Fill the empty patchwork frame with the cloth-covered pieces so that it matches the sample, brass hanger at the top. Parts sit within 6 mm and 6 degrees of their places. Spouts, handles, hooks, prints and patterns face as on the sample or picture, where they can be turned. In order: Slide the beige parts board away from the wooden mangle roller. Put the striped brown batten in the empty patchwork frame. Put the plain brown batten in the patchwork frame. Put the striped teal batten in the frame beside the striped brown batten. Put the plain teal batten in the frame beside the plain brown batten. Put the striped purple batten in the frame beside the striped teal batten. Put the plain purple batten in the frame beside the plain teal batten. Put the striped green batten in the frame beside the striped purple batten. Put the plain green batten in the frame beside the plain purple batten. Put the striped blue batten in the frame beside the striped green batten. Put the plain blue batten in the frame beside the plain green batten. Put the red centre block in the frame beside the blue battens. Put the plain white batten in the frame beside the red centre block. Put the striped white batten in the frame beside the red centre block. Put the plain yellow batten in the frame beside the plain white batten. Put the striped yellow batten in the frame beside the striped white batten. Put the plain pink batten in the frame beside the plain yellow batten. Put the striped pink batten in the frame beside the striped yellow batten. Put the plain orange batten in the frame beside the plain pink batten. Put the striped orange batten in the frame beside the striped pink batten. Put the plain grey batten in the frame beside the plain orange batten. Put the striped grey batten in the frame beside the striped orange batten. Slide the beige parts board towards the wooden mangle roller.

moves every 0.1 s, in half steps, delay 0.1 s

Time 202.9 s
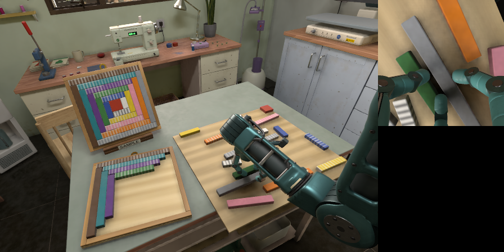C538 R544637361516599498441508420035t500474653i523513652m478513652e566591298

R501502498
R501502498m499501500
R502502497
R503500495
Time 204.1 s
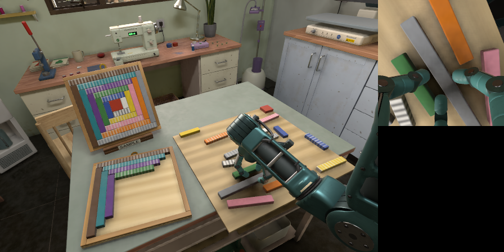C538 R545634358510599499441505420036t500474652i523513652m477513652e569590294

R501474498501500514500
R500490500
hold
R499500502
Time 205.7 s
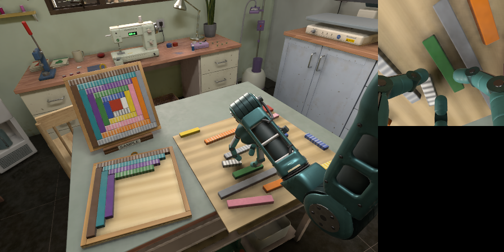C538 R541630370500600500440500420039t500472653i524514652m476514652e563591302

R500548500
R500536500
R500524500
hold
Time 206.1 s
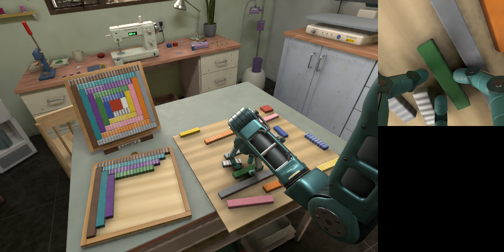C538 R541640370501600500440501420039t500472653i524514652m476514652e564591300

R500504500
Rt500503500i499499501m502499501
Rt500505500i497498501m504498501
Rt500505500m504498500
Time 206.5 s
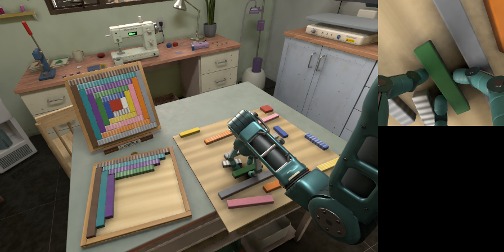C538 R541641370501600500440501420038t500472653i524514652m476514652e564591300

Rt500505500i495497500m505497500
Rt500502499i497498499m503498499
Rt500504498i493496497m506496497
Rt500504498
Rt500506498i492495497m506496497
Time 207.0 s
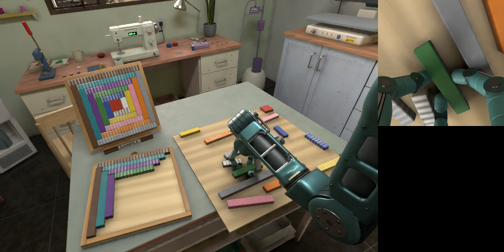C538 R541641370501600500440501420031t500477652i522512653m480512652e564591300

Rm505497498
hold
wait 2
R500474500
R499450502
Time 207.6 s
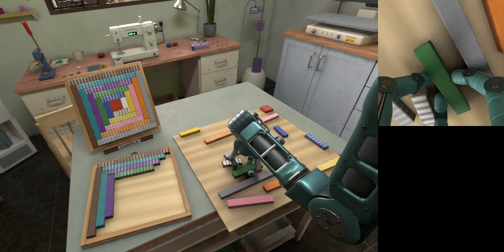C538 R541640370501600500440500420029t500478652i521512653m481511652e564591300

R488454500500494500500
R477478496500488500500
R461490491500478500500
R446490489500470500500
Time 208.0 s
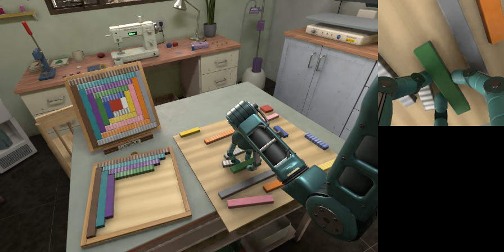C538 R538633370501600500444501417029t500478652i521512653m481511652e563591301

R431490488500464500500
R423492485499460502500
R418494485499458502500
R417494484499458502500
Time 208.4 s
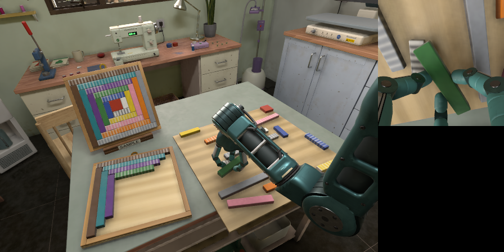C538 R524632367501600500468501405029t500478652i521512653m481511652e562591303

R415494483500460500500
R411496483500460500500
R406498482499458502500
R402498482499458502500
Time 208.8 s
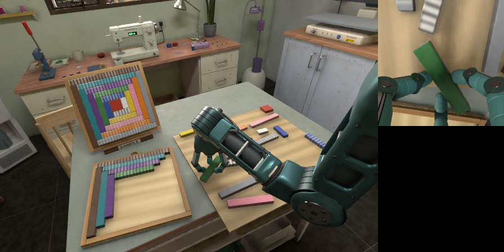C538 R503631363501600501500501400029t500478652i521512653m481511652e555591308

R398498480499458502500
R394498480500460500500
R388498479499460502500
R385500479499460502500
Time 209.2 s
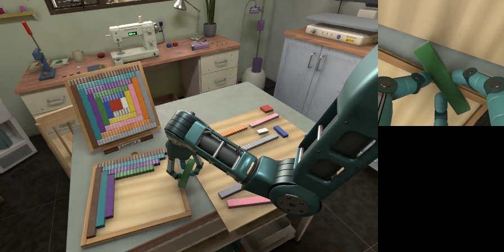C538 R482630359501600501529500404029t500478652i521512653m481511652e543589313

R384500477499462502500
R384500477499464502500
R383500478499464502500
R385500479499466502500
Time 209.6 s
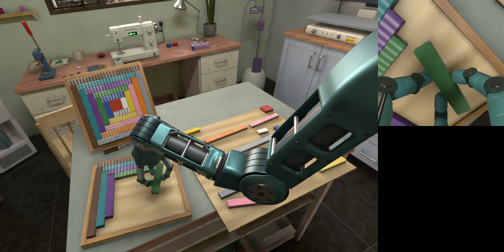C538 R461631355501600500550500414029t500478652i521512653m481511652e532585315

R394498480501470503500
R404498481501474503500
R429500487500482500500
R450500490500488500500
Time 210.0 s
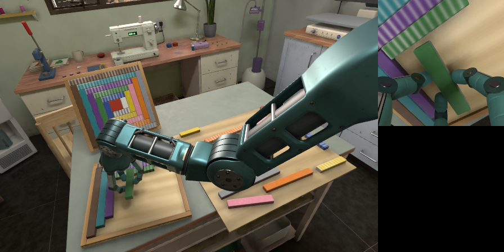C538 R440631351501600500567500426029t500478652i521512653m481511652e516576318

R474500497
R491498499501498503500
hold
hold
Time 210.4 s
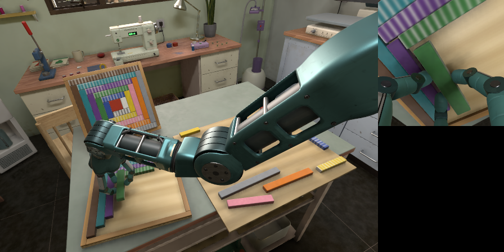C538 R435630350500600501570500428029t500478652i521512653m481511652e510572318

R502518501499498502500
R502538501
R504546500
R502536501
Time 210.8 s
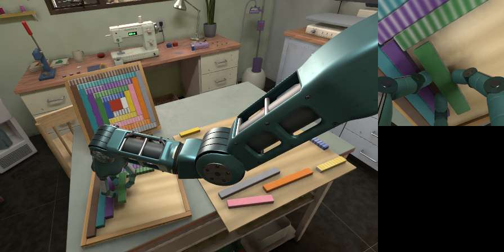C538 R435636350500600500570500429029t500478652i521512653m481511652e511573319

R500524500
R499514502t500504499m505497498
Rt500501499i495497498m503498499
Rt500496500i500500499m497501500
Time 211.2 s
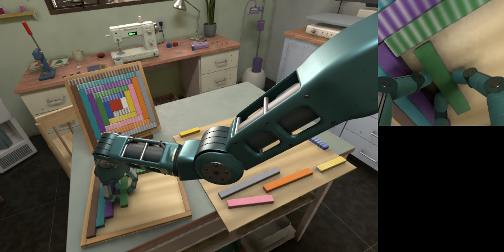C538 R435640350500600500570500429029t500478652i521512653m481511652e510572319

R500500500t500493501i504502500m494504501
Rt500493501i504502500m493504501
Rt500495500i504502500
Ri502501500m498501500
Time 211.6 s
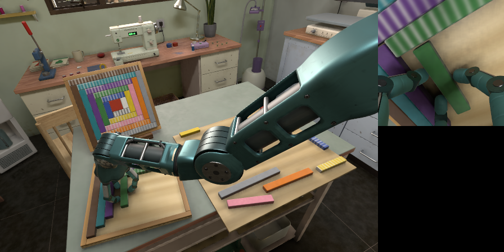C538 R435640350500600500570500429040t500471653i525514653m475514653e510572319

hold
R500498500499500502500
R500490500495500516500
R500482500492500530500
R498482499491500532500
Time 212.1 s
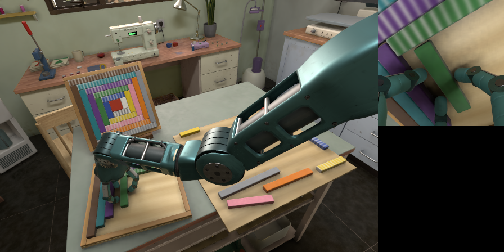C538 R435639350496600499570502429043t500470652i526515652m474515653e512574319

R492486498491500527500
R482494494495500516500t500501500
R476498493
R476500493
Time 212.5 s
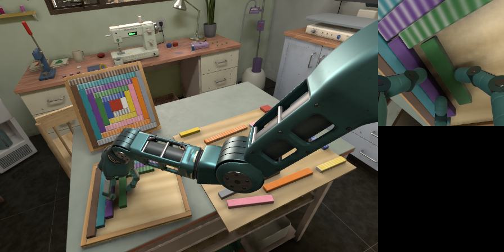C538 R432636349477597494569512429043t500470652i526515652m474515652e519578318

R484500495
R494500499
hold
hold
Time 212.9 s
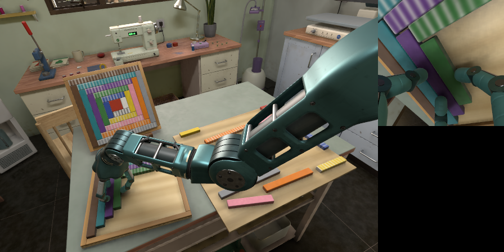C538 R429636348477597494569512429042t500471652i526515652m474515652e517577318

R497492501502500489500t500498500i501501500m499501500
R500484500505500480500
R511482504506502482500
R533490507503504490500
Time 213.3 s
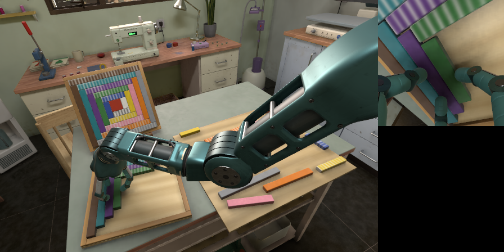C538 R429634349484599495570508429044t500469652i526515653m474515653e514575319

R560492516500510496500
R582488522499514495500
R600488528499516495500
R607488530500518493500
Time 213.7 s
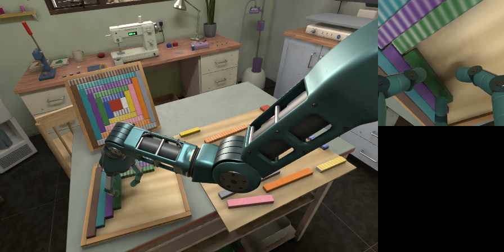C538 R440632351489599497566505425045t500469652i527516653m473515653e520579318

R613492533500522493500
R613492533500524493500
R614494531499526495500
R614496531499526495500
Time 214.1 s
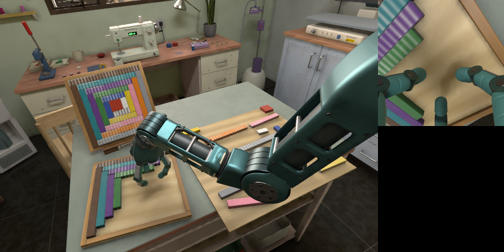C538 R463630358492600498554503416045t500469652i527516653m473515653e535586316

R614498534499528495500
R613496533500530493500
R613496533501532494500
R614498531500534496500
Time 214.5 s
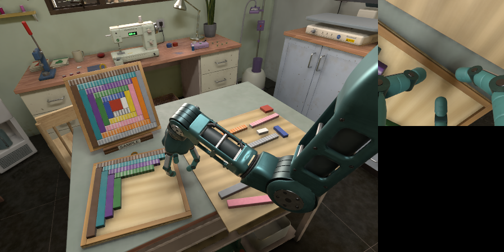C538 R489629365495600499534500406045t500469652i527516653m473515653e550590312

R614500531500536496500
R613500533500538496500
R611500532500540496500
R609500531499540497500
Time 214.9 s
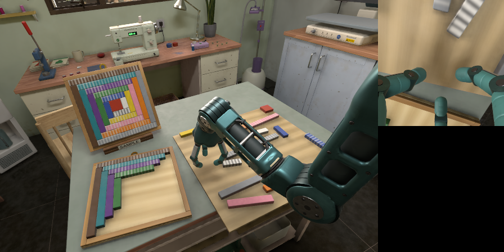C538 R509629371497600499512500401045t500469652i527516653m473515653e557591308

R606500532499542497500
R605500531499542497500
R603500530500542496500
R601500529500540496500
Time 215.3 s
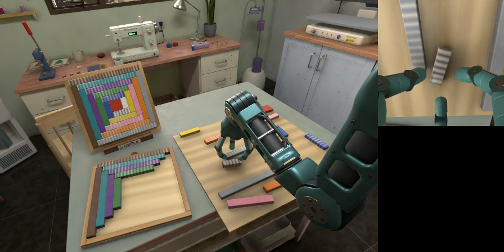C538 R534629378498600499479499402045t500469652i527516653m473515653e561591305

R601500529499540497500
R603500530501540498500
R605500531501542498500
R606500532500542496500
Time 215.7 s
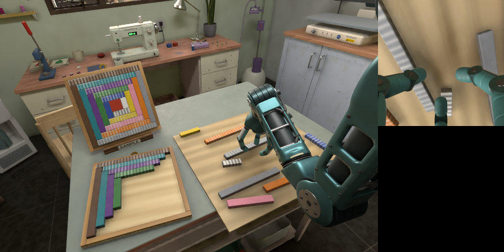C538 R552629383498600499455499411045t500469652i527516653m473515653e561591307

R608500533499540497500
R611500532501540498500
R613500533501538498500
R614500534499536497500
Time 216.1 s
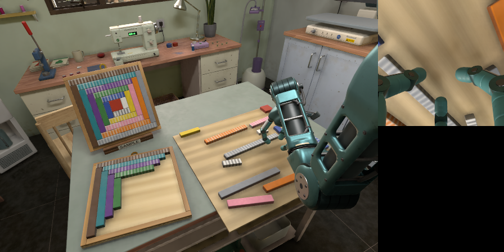C538 R578629390499600500429499430045t500469652i527516653m473515653e563590316

R614500534499534497500
R613498533501532498500
R603498530501528498500
R592500526501522498500
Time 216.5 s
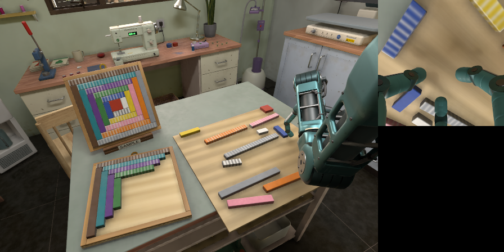C538 R598629396499600499416499446045t500469652i527516653m473515653e568588325

R571500521499516497500
R549500515501512498500
R524498507
R506500501501502498500
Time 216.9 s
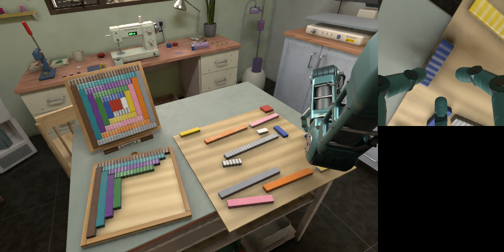C538 R613629401499600499409499458045t500469652i527516653m473515653e574585334

hold
R498500499
R500502500
R501518498
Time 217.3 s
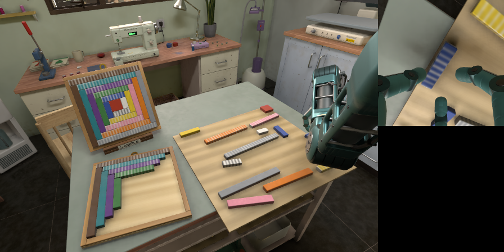C538 R614629401500600500409500459045t500469652i527516653m473515653e574585334

R499536497
R498548496
R498548499
R500536500
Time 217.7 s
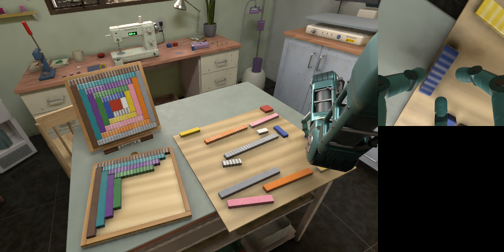C538 R614635401500600500409500459045t500469652i527516653m473515653e574585333

R500522500501502498500
R500510500
hold
R500500500
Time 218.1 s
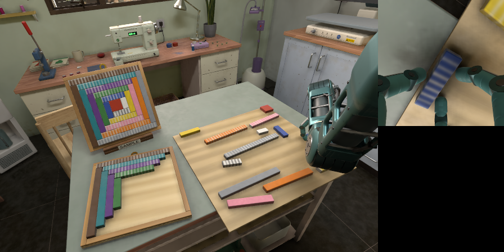C538 R614641401500600500409500459045t500469652i527516653m473515653e573585332

Rt500502500i497499500m503499500
Rt500508500i493496500m507496500
Rt500504500i498499499m502499499
Rt500504499i494497498m506497498
Rt500505498i493496497m507496497
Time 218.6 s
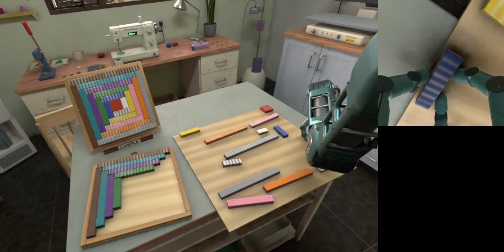C538 R614641401500600500409500459035t500474652i523513652m477513652e573585332

Ri493496498m507496498
Rt500504499
Ri497498499m504498499
Rt500504499
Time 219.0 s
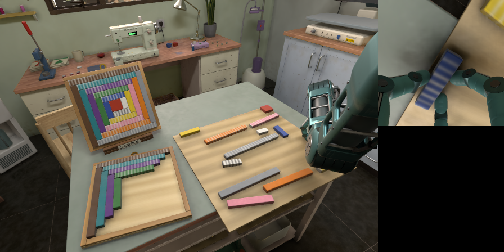C538 R614641401500600500409500459030t500475652i519511651m481511651e573585332

Rm503498499
hold
R500496500
R500474500
R497452501
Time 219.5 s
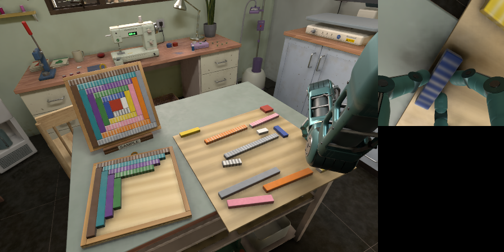C538 R614640400500600500409500459029t500475652i519511651m481511651e573585332

R484458495500496500500
R466478492500494500500
R438490483499490502500i498498500m503497499
R417490480499484502500i498498500m502497499
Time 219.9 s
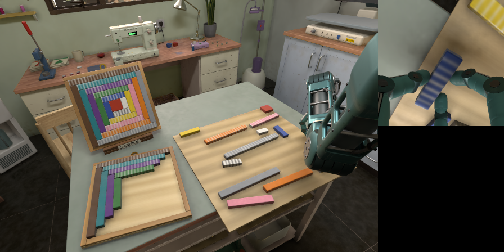C538 R610633400501600500410501457029t500475652i519511651m481511651e572586331

R399490474500480500500i498497499m502497499
R390492471500476500500i498497499m502497499
R385492470500474500500i498497499m502497499
R385494470499472502500i498497499m502496499
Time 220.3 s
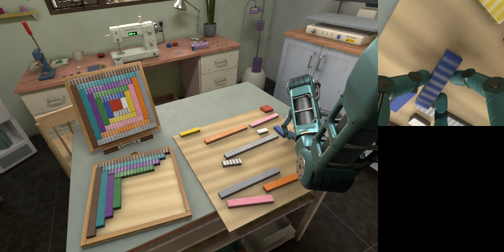C538 R586631393501600500419501442030t500475652i519511652m481511651e564590319

R385496470499470502500i498497499m502496499
R384498469499468502500i499497499m502496499
R383498471499466502500i499497499m502496499
R384498472499466502500t500505498i499497499m502496499
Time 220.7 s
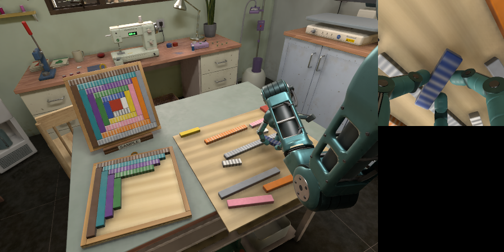C538 R566630388501600500431501427030t500475652i519511652m481511652e561591313

R384498472499464502500i499497499m502496499
R383498471499462502500i499497499m502496499
R383500471499462502500i499497499m502496499
R383500471499462502500i499497499m502496499
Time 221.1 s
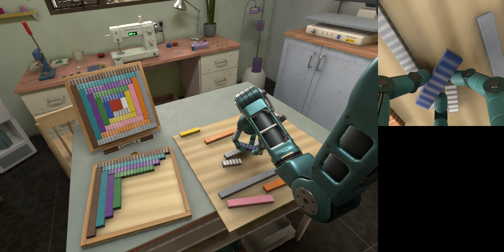C538 R539630381501600500455501411030t500475652i519511651m481511652e559591309

R383500471499462502500i499497499m502496499
R383500471499464502500i499497499m502496498
R382500473499466502500i499497499m502496498
R382500473499466502500i499497499m502496498
